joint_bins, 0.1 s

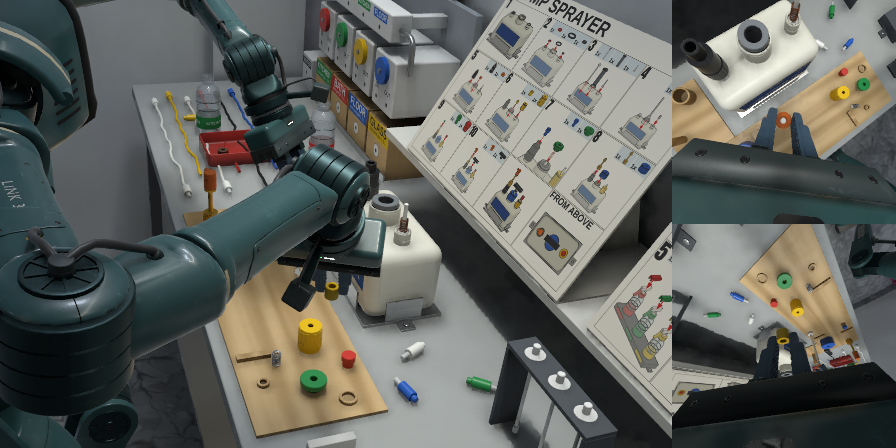R joints 74 83 -79 123 -82 60 -26, 399 -266 188, 24 44 -87, -88 47 0, 16. L joints 93 31 -105 112 67 -54 -137, 458 9 157, 34 -36 -87, -74 -68 -1, 21. Torso joints 408. Base. Camera 119 -933 689, 33 80 -50, 94 -35 7

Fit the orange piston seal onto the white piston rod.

128 128 128 128 128 128 128 27 128 128 128 128 128 128 128 38 128 128 128 128
